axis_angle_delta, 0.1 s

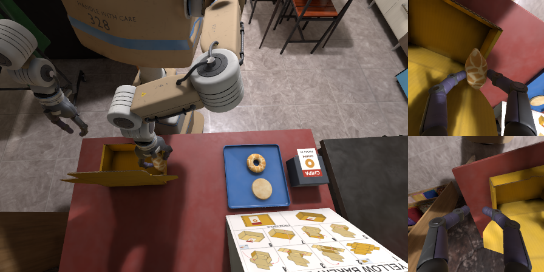R 392 -113 189, 26 0 -97, 0 100 0, 23, tips 0 -20 146, 0 19 146. L 414 170 130, 12 7 -99, -68 74 -3, 37, tips 0 28 146, 0 -25 146. Base. Camera 551 337 800, -37 -4 -93, -22 97 5

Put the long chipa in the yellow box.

right position: -0.1 0.0 -0.1; gripper: 2.3; thumb: 0.0 0.0 0.0; index: 0.0 0.1 0.0
left position: 1.9 -3.8 0.2; rotation: 0.74 -0.07 0.66 3.0; gripper: 2.2; thumb: 0.0 -0.5 -0.2; index: 0.0 0.7 -0.2
base: 0.0 0.0 0.0
